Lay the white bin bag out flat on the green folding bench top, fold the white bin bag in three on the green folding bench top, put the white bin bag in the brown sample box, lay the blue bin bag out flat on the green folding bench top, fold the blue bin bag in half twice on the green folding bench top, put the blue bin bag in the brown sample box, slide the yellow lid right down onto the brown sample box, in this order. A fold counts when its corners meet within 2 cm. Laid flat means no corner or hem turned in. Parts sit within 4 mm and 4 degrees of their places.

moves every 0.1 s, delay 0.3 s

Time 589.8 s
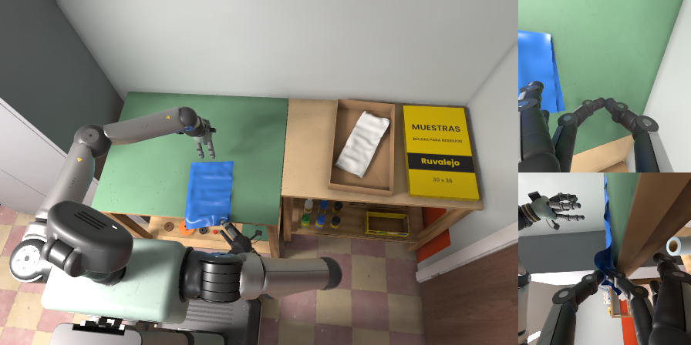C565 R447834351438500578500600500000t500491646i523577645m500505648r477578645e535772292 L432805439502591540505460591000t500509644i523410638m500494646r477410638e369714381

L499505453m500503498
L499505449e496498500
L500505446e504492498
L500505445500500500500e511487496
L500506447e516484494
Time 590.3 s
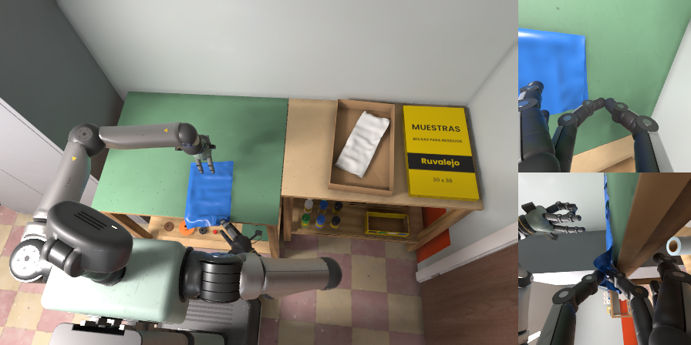C565 R447834351438500578500600500000t500491646i523577645m500505648r477578645e535772292 L433807420502591541505459591000t500509644i523410638m500494646r477410638e365713381

L500506450e519487493
L500508455499500500500e524489491
L501510461e524494491
L503511470e520502493
L504513476e517510495
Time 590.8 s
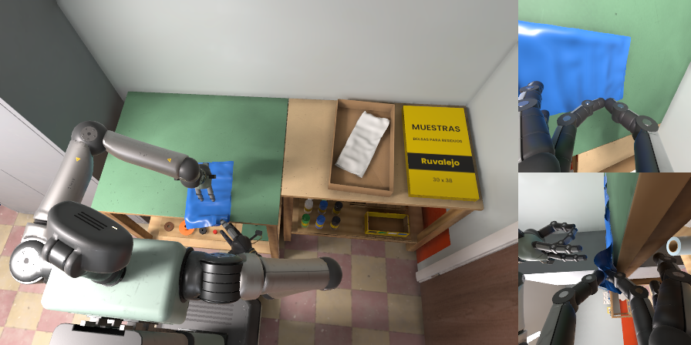C565 R447834351438500578500600500000t500491646i523577645m500505648r477578645e535772292 L434810391503591541505459591000t500509644i523410638m500494646r477410638e371707379

L503513485
L501513490
L500513495
L499512498
L500511501t500497499m500504499
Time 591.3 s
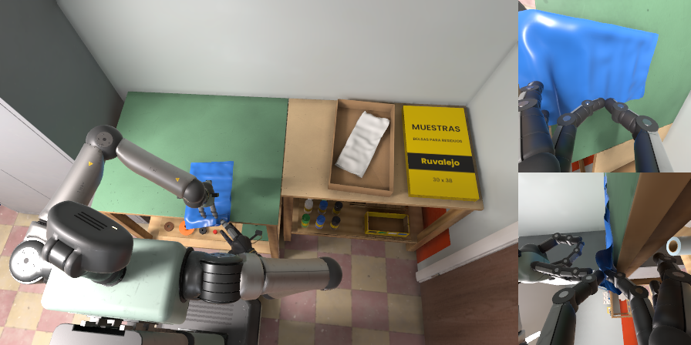C565 R447834351438500578500600500000t500491646i523577645m500505648r477578645e534772292 L436817379502591541505459591000t500509644i523410638m500494646r477410638e381708376

L501509503t500494498m500509497e498513502
L502506505t500492497i500505503m500511495r500505503e498512502
L502503508i500507504m500511495r500507504
L504501511i500507504m500511495
L506500511i500507504r500507504
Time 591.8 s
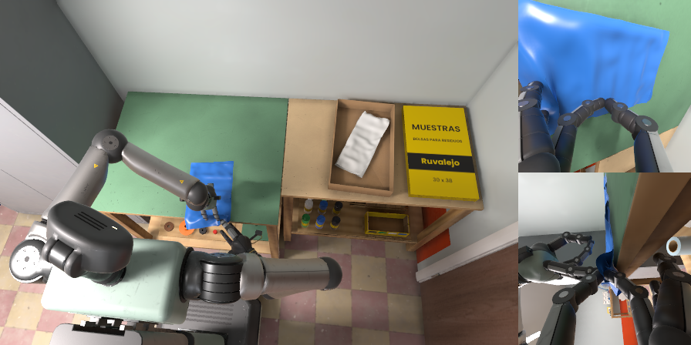C565 R447834351438500578500600500000t500491646i523577645m500505648r477578645e534772292 L436824379502592540505460591000t500508644i523410638m500495646r477409638e382714376

L508500511i500506503r500507504
L509500510t500492498i500505503m500512495r500507503
L509499510r500505502
L508499511i500502501
L505499513
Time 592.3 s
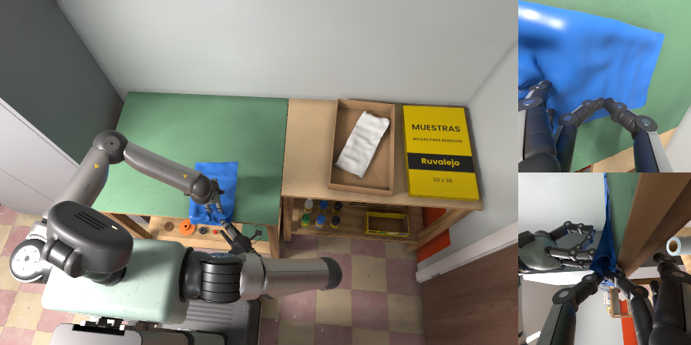C565 R447834351438500578500600500000t500491646i523577645m500505648r477578645e535772292 L440825385502592540505460591000t500507644i523419644m500495646r477418643e382716376

L502499514
L501499515
L501499516
L500499516
L500499516
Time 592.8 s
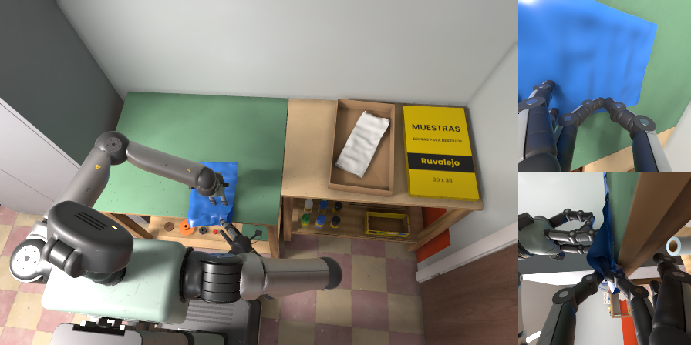C565 R447834351438500578500600500000t500491646i523577645m500505648r477578645e535772292 L443825392502591540505460591000t500507645i523422645m500494647r477422645e383717376

L501498515e497506502
L501498515e495510503
L500499516
L499500516
L500499516
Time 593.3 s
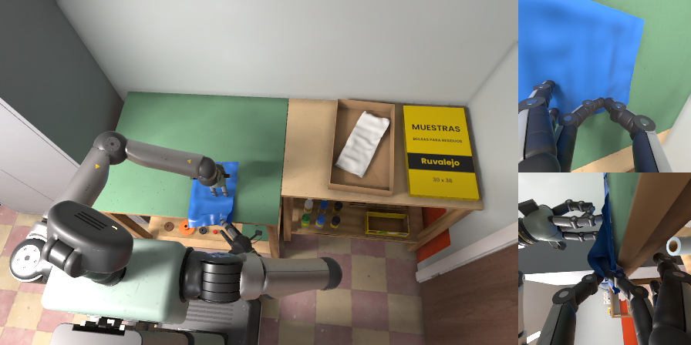C565 R447834351438500578500600500000t500491646i523577645m500505648r477578645e534772292 L444825401502591540505460591000t500507645i523422645m500494647r477422645e381718377

L500499515
L500499515
L500499516
L501499516
L500499515t500498499i500499499m500505498
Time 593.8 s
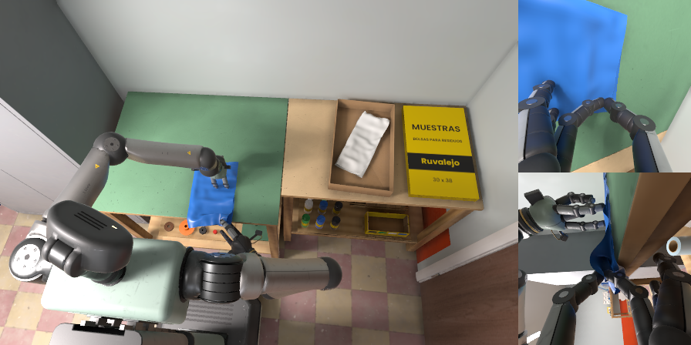C565 R447834351438500578500600500000t500491646i523577645m500505648r477578645e534772292 L444825411502592540505460591000t500507645i523422645m500494647r477422645e380720377

L500499515i500494497r500495498
L500499516t500498498i500491496r500492496
L500499515t500498498i500491495r500491495
L500498515i500494496r500493496e503512499
L500498516i500496497r500495497
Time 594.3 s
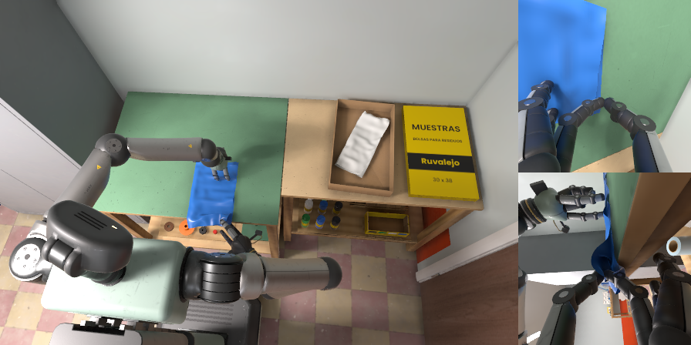C565 R447834351438500578500600500000t500491646i523577645m500505648r477578645e534772292 L445825420503592540505460591000t500507645i523419644m500494647r477419644e381721377

L499499516i500497498m500505498
L500499515t500496499i500497499m500507497r500497499
L501499515t500493497i500501501m500512494r500501501
L501499515t500492497i500507504r500506504
L500499515t500495498i500507504m500507497
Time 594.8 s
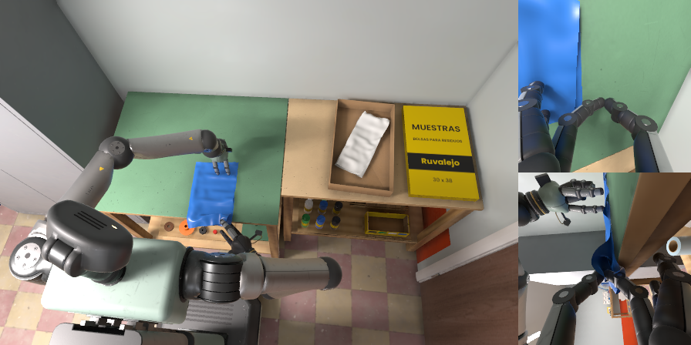C565 R447834351438500578500600500000t500491646i523577645m500505648r477578645e534772292 L446825429503592540505460591000t500508644i523411639m500494647r477411639e382725376

L499497515t500498499m500504498r500504502
L499495513i500499499r500500499
L499491511i500496498m500504498r500497498
L497487508i500495497r500495497
L492483503
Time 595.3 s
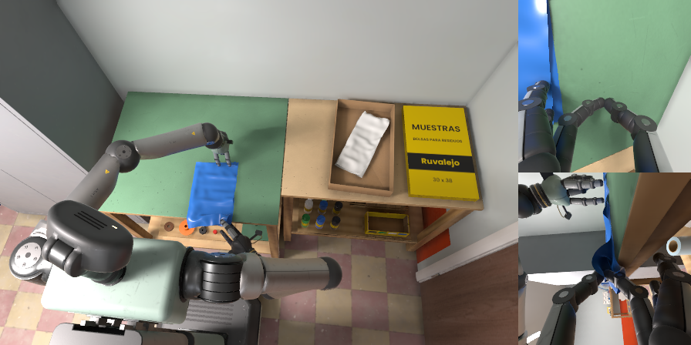C565 R447834351438500578500600500000t500491646i523577645m500505648r477578645e534772292 L446824438503592540505460591000t500508644i523416642m500494647r477416642e386727374

L485482498t500498499i500498498r500497498
L477482495i500498499
L471482492m500504498
L467482490
L467483489
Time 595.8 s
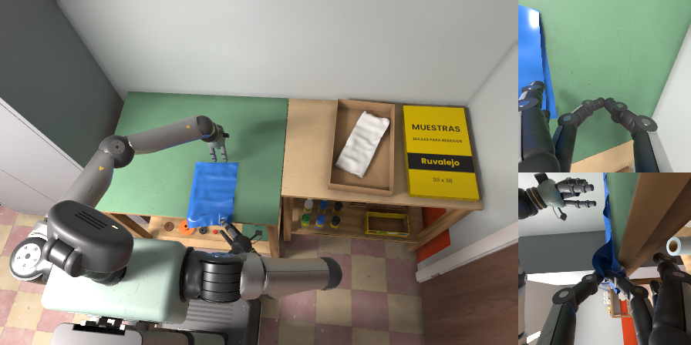C565 R447834351438500578500600500000t500491646i523577645m500505648r477578645e534772292 L442817441503591541505459591000t500508644i523411639m500494647r477411639e383722376

L467483489
L467483490
L469484491
L472487491
L480490493
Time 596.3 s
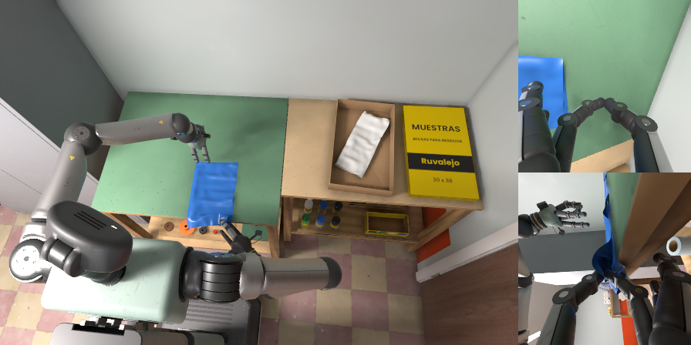C565 R447834351438500578500600500000t500491646i523577645m500505648r477578645e534772292 L427809436503591541505459591000t500508644i523409638m500494646r477410638e362712382

L487493496
L494496498
Lt500499499
hold
hold
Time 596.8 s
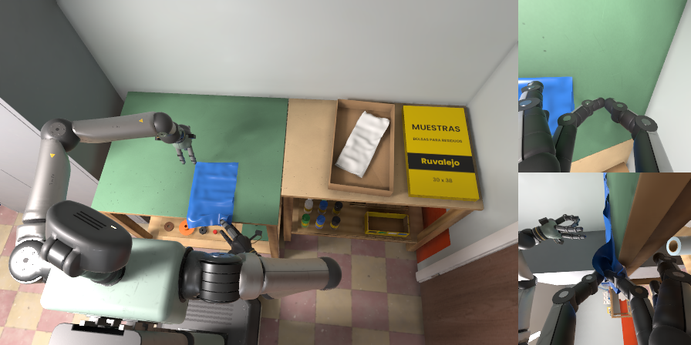C565 R447834351438500578500600500000t500491646i523577645m500505648r477578645e534772292 L414802432503591541505459591000t500508644i523409638m500494646r477410638e348707382

L500499497500502502500t500501499i500499499m500500499r500498499
L501499496500504503500t500514501i500494496m500487501r500494496
L503499494500508505500t500526501i500490492m500472501r500491493
L504499491499512507500t500529501i500490492m500470501r500490492
L506498489499514508500t500521500i500495496m500479500
L506498488499515509500t500511499
